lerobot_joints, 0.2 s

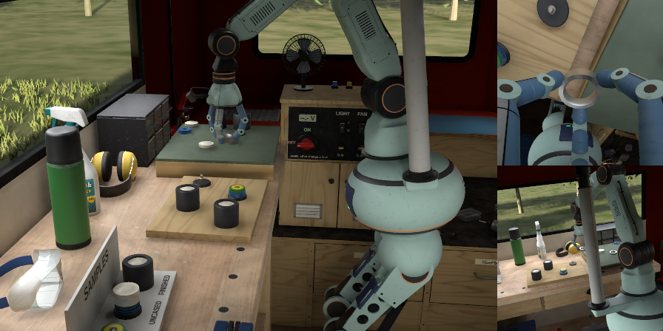R joints -17 13 108 -4 52 119, 416 125 142, 0 -1 -100, -16 -99 1, 40, tips 0 -28 146, 24 14 146, -25 14 146. Torso joints 275. Base. Camera 184 1693 609, 10 -94 -33, -99 -11 0
{"j1.pos": -17.1, "j2.pos": 12.7, "j3.pos": 108.1, "j4.pos": -3.8, "j5.pos": 51.9, "j6.pos": 118.5, "grip.pos": 28, "thumb_x.pos": 0.0, "thumb_y.pos": -28.1, "thumb_z.pos": 145.9, "index_x.pos": 24.4, "index_y.pos": 13.9, "index_z.pos": 146.0, "middle_x.pos": -24.8, "middle_y.pos": 14.1, "middle_z.pos": 146.2, "t1.pos": 274.8, "forward.pos": 0.0, "left.pos": 0.0, "turn_left.pos": 0.0}

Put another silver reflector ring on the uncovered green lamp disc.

{"j1.pos": -23.7, "j2.pos": 13.4, "j3.pos": 108.4, "j4.pos": -4.3, "j5.pos": 51.3, "j6.pos": 125.5, "grip.pos": 18, "thumb_x.pos": 0.0, "thumb_y.pos": -19.9, "thumb_z.pos": 142.9, "index_x.pos": 14.5, "index_y.pos": 7.9, "index_z.pos": 141.8, "middle_x.pos": -14.2, "middle_y.pos": 8.1, "middle_z.pos": 141.9, "t1.pos": 274.8, "forward.pos": -0.1, "left.pos": 0.2, "turn_left.pos": 0.0}
